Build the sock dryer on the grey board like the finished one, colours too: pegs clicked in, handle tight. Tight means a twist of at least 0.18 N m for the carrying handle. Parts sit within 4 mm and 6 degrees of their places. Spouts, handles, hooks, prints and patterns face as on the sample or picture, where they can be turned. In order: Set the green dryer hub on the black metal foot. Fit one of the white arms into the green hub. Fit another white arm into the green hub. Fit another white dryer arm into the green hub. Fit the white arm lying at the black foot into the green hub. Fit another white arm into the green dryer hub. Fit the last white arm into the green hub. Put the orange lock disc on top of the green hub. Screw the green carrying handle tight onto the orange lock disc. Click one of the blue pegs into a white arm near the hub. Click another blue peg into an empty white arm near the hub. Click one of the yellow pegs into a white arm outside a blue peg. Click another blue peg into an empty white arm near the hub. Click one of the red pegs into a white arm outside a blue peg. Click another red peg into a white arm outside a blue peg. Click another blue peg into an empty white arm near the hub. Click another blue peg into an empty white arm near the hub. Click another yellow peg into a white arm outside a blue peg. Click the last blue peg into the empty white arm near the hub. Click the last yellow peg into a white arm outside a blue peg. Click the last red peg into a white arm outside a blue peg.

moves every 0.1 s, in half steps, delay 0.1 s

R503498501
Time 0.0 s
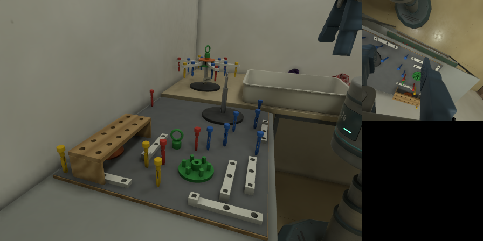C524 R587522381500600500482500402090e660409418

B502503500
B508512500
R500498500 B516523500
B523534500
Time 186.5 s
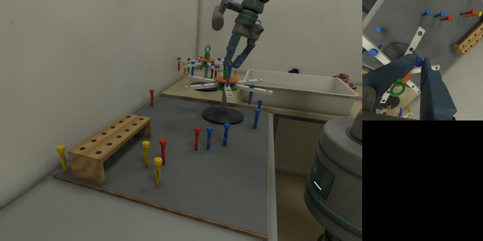C524 R541545457470595495406470484017e623437405

R506512499
R503516498501498497500
R502522496
R502530496500500500500
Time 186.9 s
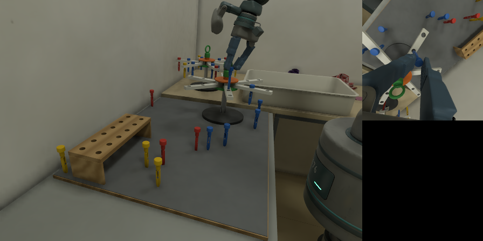C524 R542548457474596494406473480017e620438407

R502538496
R502542499
R502540499
R503536498
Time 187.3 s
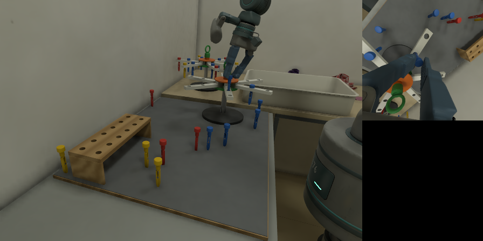C524 R542557457474596493406473480017e616439411

R502534499
R501532497
R502526496
R502518496
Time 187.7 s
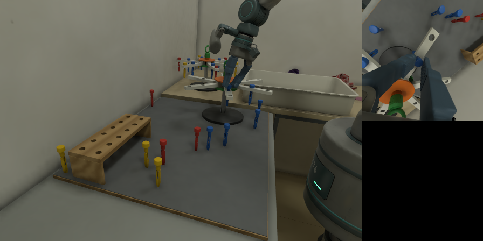C524 R542565457474596493406473480017e613441413

R503514498
R502518499
R502520499
R502516499
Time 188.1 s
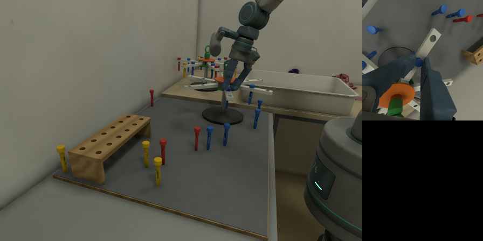C524 R542566456473596494406473480017e613441414

R502504499
R502492499
R502490499
hold
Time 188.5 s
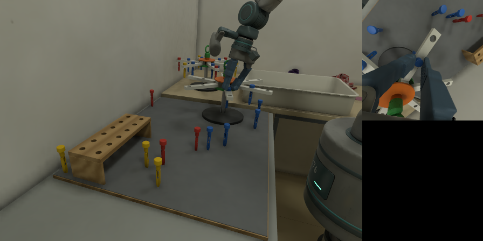C524 R542566457474596493406473480017e613441413

hold
R503496498
hold
hold
hold
R502498499
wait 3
R501498497500500500511
hold
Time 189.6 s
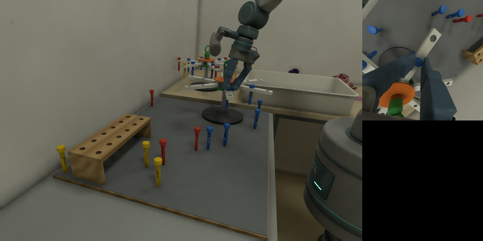C524 R542566457474596494406473480017e613441413

hold
hold
R503492498
R500472496
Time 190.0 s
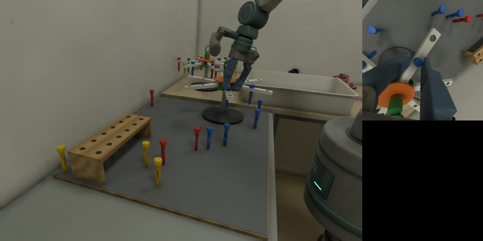C524 R542566456474596493406473480028e613441413

R493456488
R476466463500496500500
R460486435500494500500
R448502415502494499500
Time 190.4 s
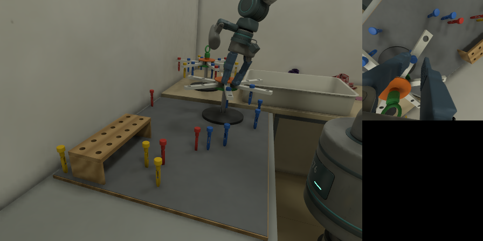C524 R539559451474596493406473479028e615439409

R443508406500494500500
R443512402500492500500
R443514402500492500500
R442514400498492501500
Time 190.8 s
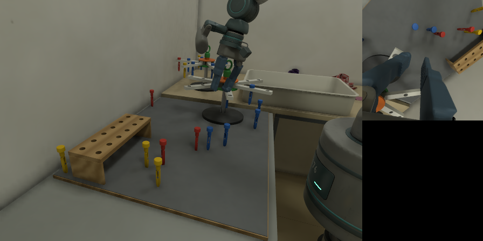C524 R526562431475597493407474473028e608440403

R440514401498492501500
R440516401498492501500
R441516403498492501500
R439514404498492501500
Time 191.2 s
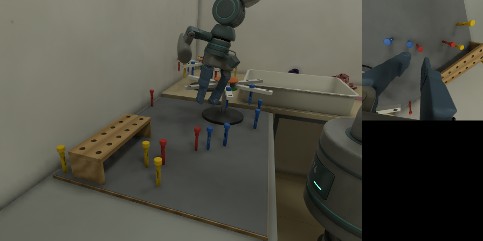C524 R513566410476597492409475468028e599443398

R438514402498492501500
R441514403500492500500
R441514403501492502500
R440514405499492503500
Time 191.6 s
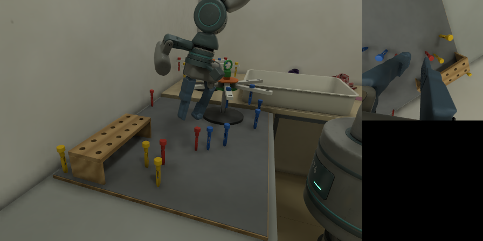C524 R499569388478597491410476463028e588449390

R443514410498492501500
R452516422498494501500
R462518439498496501500
R478520462
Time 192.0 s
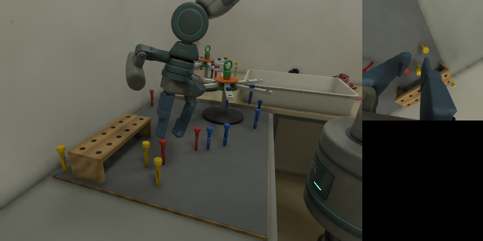C524 R488573370478597490412476458028e578456383

R489520481498498501500
R496512493
hold
hold
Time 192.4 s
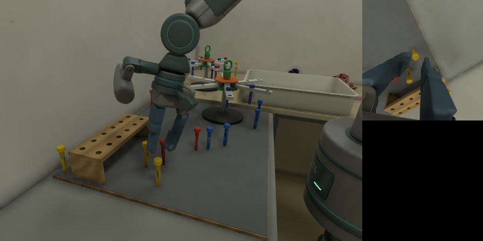C524 R485577365478597489413476457028e576458382

hold
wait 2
R503496505
hold
hold
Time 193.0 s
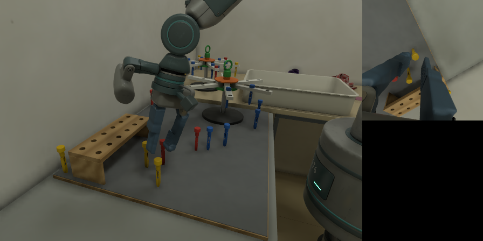C524 R485577366478597489413475457028e576458382

hold
R498506501
R498518501
R498532501
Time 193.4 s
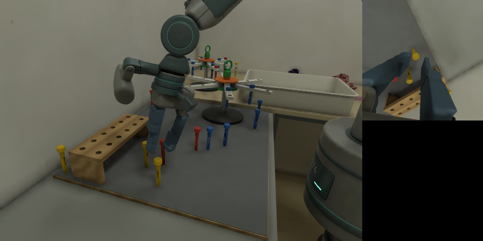C524 R484579366478597489413475457028e574459382

R501538502
R504530502
R506518503
R504506502
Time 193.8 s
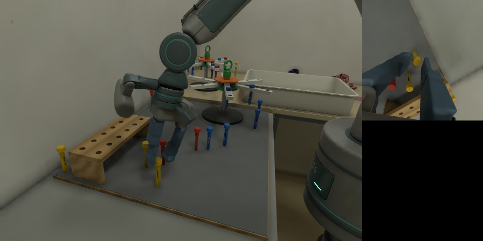C524 R485586366478597489413475457028e571462381

hold
R503498501
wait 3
R503496501501500502480
hold
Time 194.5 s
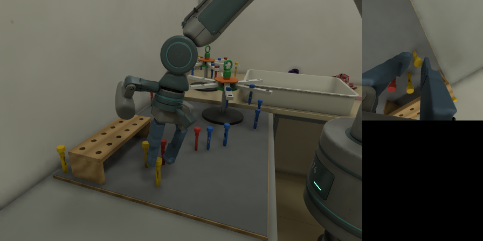C524 R485586366478597489413475457028e571462381

hold
hold
hold
hold
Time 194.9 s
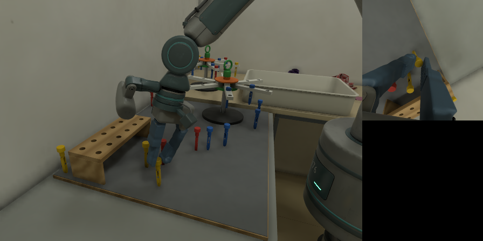C524 R485586366477597489413475457017e571461381

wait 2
R507478508498496501500
R515458517498490501500
R530450536500476500500
R546452554500464500500
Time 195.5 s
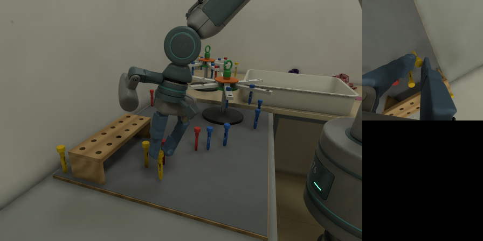C524 R488580370478597487418474449017e576457384

R558452572498454501500
R569450583498446501500
R574450587497442499500
R574452587499440498500
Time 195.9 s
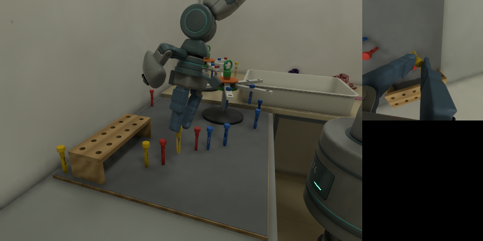C524 R502569387483596478443472423017e588449394

R571452586500440500500
R574452587500442500500
R574452587499442498500
R574452587499440498500
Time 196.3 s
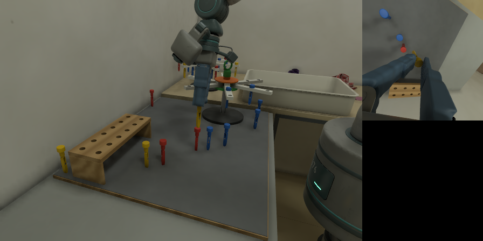C524 R517559406493596472482471406017e598444402

R573452589499440498500
R573452589499442498500
R574452587500442496500
R570454584500444496500
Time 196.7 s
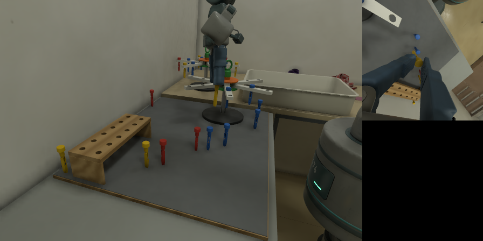C524 R533549425506595470524470408017e604442407

R562462575501450497500
R552472562501458497500
R537492543501470497500
R522508526501482497500
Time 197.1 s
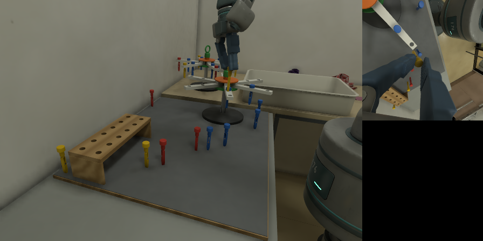C524 R544544438515595473550469419017e607442410

R511508510
R504500502502498499500
hold
hold
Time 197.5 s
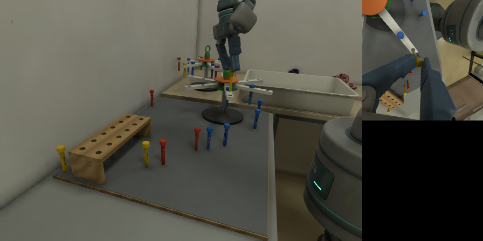C524 R545545440517595474553469421017e606443411

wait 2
R501498495
hold
R501498495
hold
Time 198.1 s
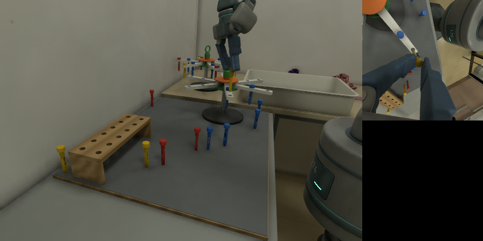C524 R545545440517595474553469421017e606442411

hold
hold
R503500498503500501500
R505504497
R503510498503500501500
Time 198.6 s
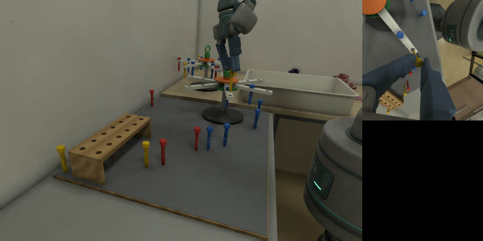C524 R545546439517595475553470421017e607442411

R502514499
R502514499
R503512498
R502506496
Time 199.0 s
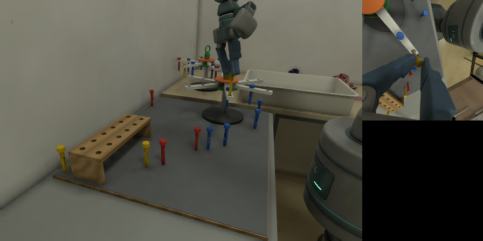C524 R545549440517595475553470421017e606443411

hold
R502498499
R502498499
R502502499
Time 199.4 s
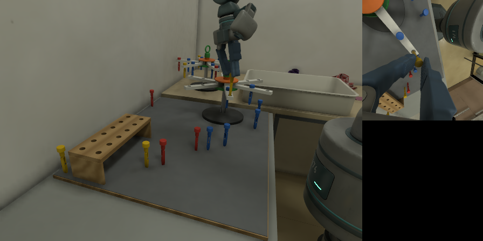C524 R545550440517595475553470421017e605443411

R501520497
R501536497
R502538499
R503528498
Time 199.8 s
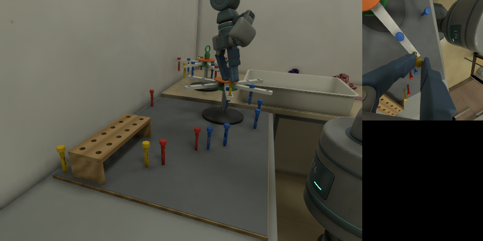C524 R545556440517595475553470421017e603444413

R503524498
R501524497
R501528497
R502532499
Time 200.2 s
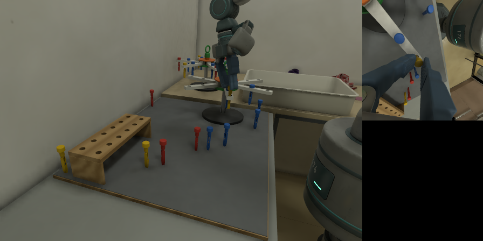C524 R545562439517595475553470421017e600446414

R502526499
R502518499
R502514499
R503518498
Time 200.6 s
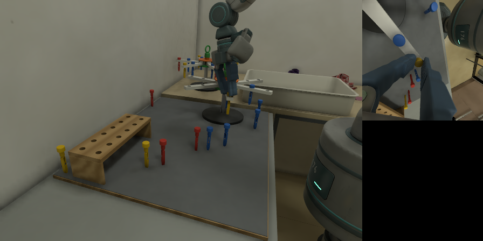C524 R545566440516596476553471420017e598447416

R503518498
R503514498
R503500498
R503486498
R503484498
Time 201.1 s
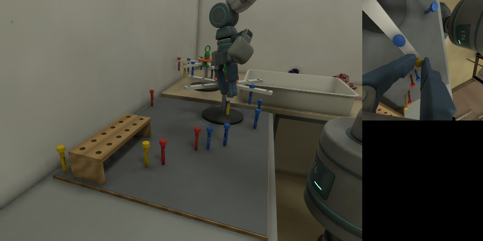C524 R545566440517596475553470421017e599447415

hold
hold
R503498498
hold
